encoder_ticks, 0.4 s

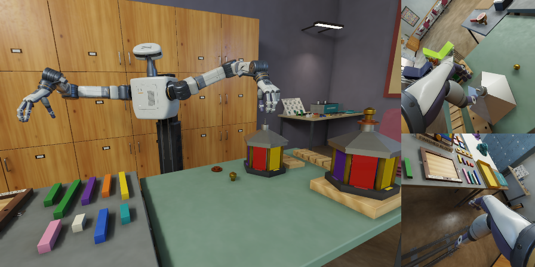R joints 94 57 -80 104 69 -77 47, 601 -271 283, 0 0 -100, 100 0 0, 96, tips 15 -12 123, 21 106 124, 4 106 125, -13 107 122, -28 104 102. L joints 55 130 -68 95 112 -45 -1, 260 729 284, 0 1 -100, -85 -53 -1, 46, tips 15 -16 124, 23 -77 126, 6 -78 126, -10 -40 66, -22 -39 59. Torso joints 649. Base. Camera 1164 759 368, -91 -35 -21, -35 94 -4
3121,2700,1133,3227,2828,1176,2587,96,15,-12,123,21,106,124,4,106,125,-13,107,122,-28,104,102,2670,3530,1272,3123,3322,1538,2035,46,15,-16,124,23,-77,126,6,-78,126,-10,-40,66,-22,-39,59,649,0,0,2048

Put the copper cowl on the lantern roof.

3120,2701,1133,3227,2828,1176,2587,96,15,-12,123,21,106,124,4,106,125,-13,107,122,-28,104,102,2670,3530,1271,3124,3322,1538,2035,67,15,10,124,16,-105,124,6,-44,82,-10,-40,66,-21,-39,59,649,0,0,2048
